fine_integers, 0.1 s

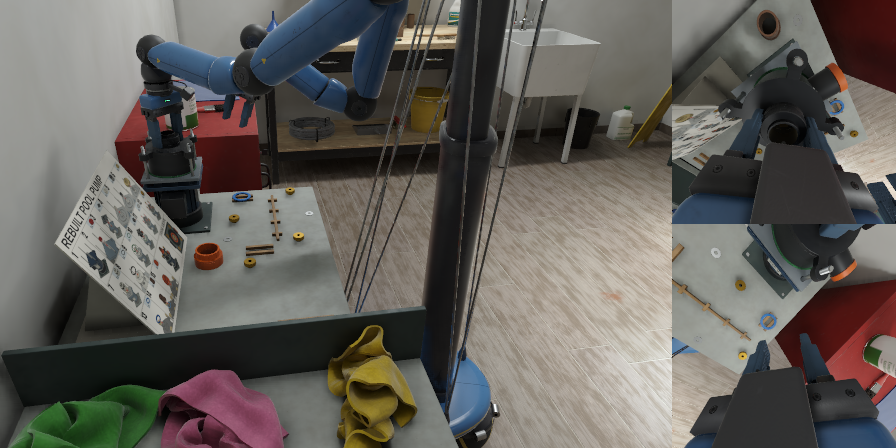R 494 -174 264, 31 4 -95, 92 -27 29, 45. L 639 -45 243, 0 0 -100, -46 -89 0, 58. Base. Camera 49 1148 724, 10 -86 -50, -99 -12 1
49390,-17407,26426,23469,17920,4052,4507,63916,-4499,24346,-30497,7520,38,5762,0,0,0

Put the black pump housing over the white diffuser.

49354,-17401,26445,23467,17918,4055,4507,63876,-4503,24411,-30490,7524,5,6762,5,0,-1
